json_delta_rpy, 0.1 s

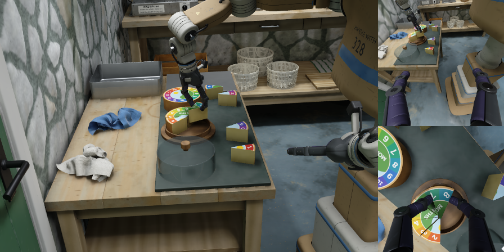R 438 -441 97, -19 -11 -98, -54 84 1, 31, tips 0 -24 146, 0 23 146. L 290 158 248, -7 -86 -51, -99 11 -4, 126, tips 0 75 146, 0 -74 147. Base. Camera 701 813 707, -16 -87 -47, -98 20 -4

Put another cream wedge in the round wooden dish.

{"right": {"position": {"x": 0.8, "y": 0.2, "z": -2.7}, "thumb": {"thumb_x": 0.0, "thumb_y": -3.1, "thumb_z": 1.0}, "index": {"index_x": 0.0, "index_y": 4.0, "index_z": 1.0}}}
